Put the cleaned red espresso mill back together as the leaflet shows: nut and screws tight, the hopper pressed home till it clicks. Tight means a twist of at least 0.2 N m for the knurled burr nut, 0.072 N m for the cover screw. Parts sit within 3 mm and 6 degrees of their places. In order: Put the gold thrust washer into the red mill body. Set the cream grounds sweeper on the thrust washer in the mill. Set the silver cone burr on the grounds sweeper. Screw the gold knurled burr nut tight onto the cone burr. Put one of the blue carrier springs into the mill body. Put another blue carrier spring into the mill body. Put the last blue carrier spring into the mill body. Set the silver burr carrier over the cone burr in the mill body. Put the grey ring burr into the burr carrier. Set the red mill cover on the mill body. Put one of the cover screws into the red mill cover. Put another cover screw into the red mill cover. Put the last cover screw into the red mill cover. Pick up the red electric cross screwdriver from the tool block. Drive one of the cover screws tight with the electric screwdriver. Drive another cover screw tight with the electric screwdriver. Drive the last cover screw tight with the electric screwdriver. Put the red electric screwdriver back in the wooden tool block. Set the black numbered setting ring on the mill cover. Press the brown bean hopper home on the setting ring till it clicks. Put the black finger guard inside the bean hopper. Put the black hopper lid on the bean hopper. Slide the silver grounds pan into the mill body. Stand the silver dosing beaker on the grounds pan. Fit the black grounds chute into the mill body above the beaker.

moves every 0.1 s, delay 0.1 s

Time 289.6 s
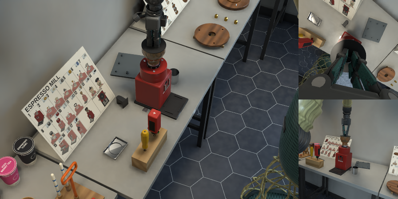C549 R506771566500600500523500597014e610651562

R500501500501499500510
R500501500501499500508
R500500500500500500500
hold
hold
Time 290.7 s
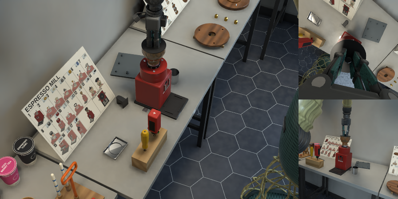C549 R506771567500600500522500598022e610651561

R500479498500494500500
R498474496500487501500
R494477491500481501500
R490484484500477501540e502504511
R484496476501476501540e492508509
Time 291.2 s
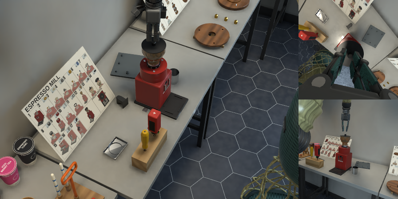C549 R503759563498600500496500600022e614650565

R480506470500475501540e484511506
R478514466499475501540e478514503
R477516464499475502540e476515502
R478519464499475502538e475517502
R479520465499475502500e473519502
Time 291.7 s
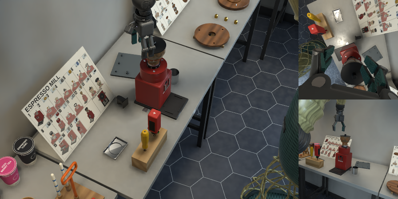C549 R492766545497600498451500587107e602658566

R479523468499475502500
R480525470499475501500
R482528471498475501500
R483529473498476501500
R485533475498475501500
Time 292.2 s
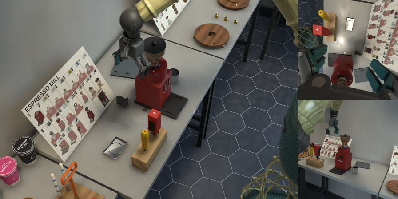C549 R481780529497600494417500555112e587670567

R486535476498475501500
R486537478498476501500
R487539479498476501500
R488539480498475501500e474536505
R488540480498475501500
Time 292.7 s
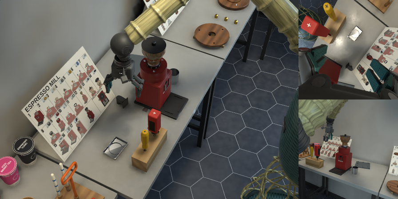C549 R474800517500600490401501511112e572687568

R488540481498475501500
R488540480498476500500
R488539480498476500500
R488539480498475500500
R488539480498476500500
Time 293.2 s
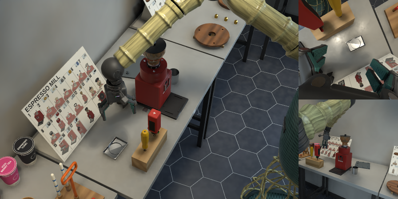C549 R467821507505599487406501465112e558708565

R488539480499476500500
R489538480499476500500e479541486
R490536482499477500500
R492533487499480500500
R494528491499483500500
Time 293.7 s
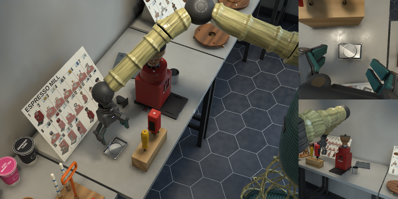C549 R462841498512599489430500429112e547729557

R497524494499486500500
R499519497500490500500
R499512500500494500500
R500507500500496500500
hold
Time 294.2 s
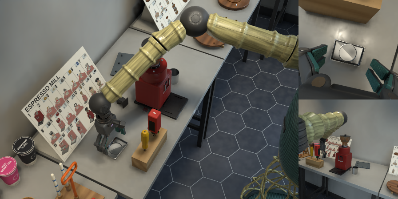C549 R461850496514598490444500417112e545737554

hold
R500500500500500500500
hold
hold
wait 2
R502504500
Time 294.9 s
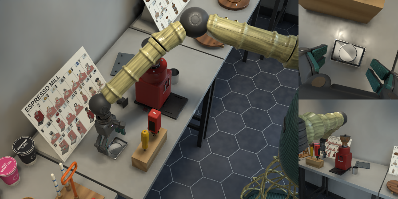C549 R461851496515598490444500417112e545737554

R504509501
R504516501
R503519501
R502517500500499500500
R501511500
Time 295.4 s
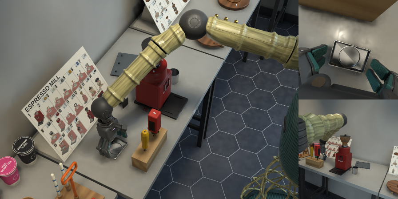C549 R462859497515598490445500417112e544741554

hold
R500500500
R500500500500500500483
hold
hold
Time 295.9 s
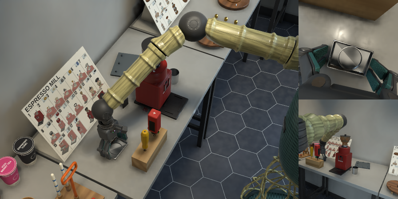C549 R462859497514598490445500417099e544741554

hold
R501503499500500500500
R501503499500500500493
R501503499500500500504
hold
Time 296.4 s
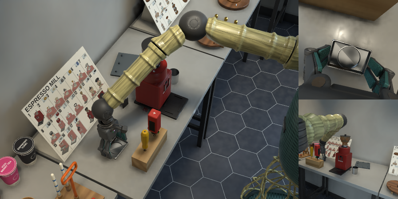C549 R462859497514599491445500417100e544741554

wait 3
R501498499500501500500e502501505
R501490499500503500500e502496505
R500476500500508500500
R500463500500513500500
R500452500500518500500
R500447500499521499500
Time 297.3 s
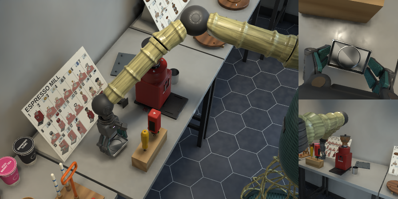C549 R462848497512599489433500426100e547731557

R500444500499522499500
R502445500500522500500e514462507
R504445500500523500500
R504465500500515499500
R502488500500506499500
